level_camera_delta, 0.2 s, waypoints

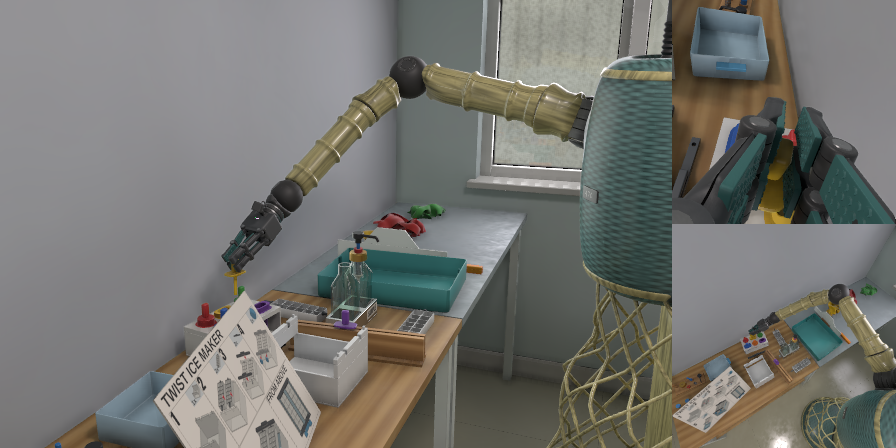R -258 518 1546, -53 53 -66, -78 0 62, 11. Camera 1545, 0 27 96, 100 1 0

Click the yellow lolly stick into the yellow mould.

R475523506503491498489
